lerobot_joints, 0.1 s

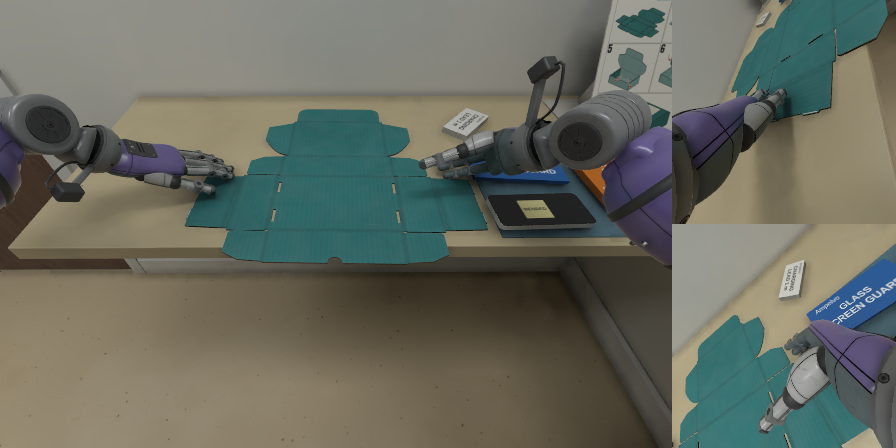R joints 85 50 -44 98 62 -57 101, 649 -167 819, 24 83 -50, 73 -49 -48, 96, tips 15 -12 123, 21 106 124, 4 107 125, -13 109 121. L joints 102 56 -69 81 91 -52 -44, 634 283 747, 18 13 -98, -55 83 1, 32, tips 55 -104 75, 29 -147 91, 4 -155 101, -17 -144 98. Torso joints 261. Base. Head 0 47. Camera 208 0 1143, 68 0 -73, 0 -100 0
{"right_j1.pos": 84.5, "right_j2.pos": 49.9, "right_j3.pos": -44.2, "right_j4.pos": 97.7, "right_j5.pos": 62.4, "right_j6.pos": -57.1, "right_j7.pos": 100.8, "right_grip.pos": 100, "right_thumb_x.pos": 15.0, "right_thumb_y.pos": -12.0, "right_thumb_z.pos": 123.1, "right_index_x.pos": 21.1, "right_index_y.pos": 105.7, "right_index_z.pos": 124.2, "right_middle_x.pos": 4.1, "right_middle_y.pos": 106.6, "right_middle_z.pos": 125.2, "right_ring_x.pos": -12.7, "right_ring_y.pos": 108.8, "right_ring_z.pos": 120.9, "left_j1.pos": 101.9, "left_j2.pos": 56.2, "left_j3.pos": -69.0, "left_j4.pos": 80.9, "left_j5.pos": 90.8, "left_j6.pos": -52.0, "left_j7.pos": -43.5, "left_grip.pos": 33, "left_thumb_x.pos": 55.5, "left_thumb_y.pos": -104.0, "left_thumb_z.pos": 74.5, "left_index_x.pos": 28.9, "left_index_y.pos": -146.5, "left_index_z.pos": 91.1, "left_middle_x.pos": 4.5, "left_middle_y.pos": -154.6, "left_middle_z.pos": 100.9, "left_ring_x.pos": -17.3, "left_ring_y.pos": -144.3, "left_ring_z.pos": 97.9, "t1.pos": 261.3, "forward.pos": 0.0, "left.pos": 0.0, "turn_left.pos": 0.0, "pan.pos": -0.1, "tilt.pos": 47.1}

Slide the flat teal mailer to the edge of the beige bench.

{"right_j1.pos": 81.0, "right_j2.pos": 53.6, "right_j3.pos": -43.1, "right_j4.pos": 104.2, "right_j5.pos": 62.1, "right_j6.pos": -57.3, "right_j7.pos": 104.4, "right_grip.pos": 100, "right_thumb_x.pos": 14.9, "right_thumb_y.pos": -12.0, "right_thumb_z.pos": 123.1, "right_index_x.pos": 21.1, "right_index_y.pos": 105.6, "right_index_z.pos": 124.2, "right_middle_x.pos": 3.9, "right_middle_y.pos": 106.3, "right_middle_z.pos": 125.3, "right_ring_x.pos": -18.7, "right_ring_y.pos": 108.6, "right_ring_z.pos": 120.7, "left_j1.pos": 100.1, "left_j2.pos": 60.7, "left_j3.pos": -68.8, "left_j4.pos": 88.2, "left_j5.pos": 89.5, "left_j6.pos": -51.2, "left_j7.pos": -40.0, "left_grip.pos": 32, "left_thumb_x.pos": 55.6, "left_thumb_y.pos": -104.4, "left_thumb_z.pos": 74.6, "left_index_x.pos": 26.9, "left_index_y.pos": -144.5, "left_index_z.pos": 95.2, "left_middle_x.pos": 5.5, "left_middle_y.pos": -153.5, "left_middle_z.pos": 101.9, "left_ring_x.pos": -17.2, "left_ring_y.pos": -144.4, "left_ring_z.pos": 97.8, "t1.pos": 261.2, "forward.pos": 0.0, "left.pos": 0.0, "turn_left.pos": 0.0, "pan.pos": -0.2, "tilt.pos": 47.1}
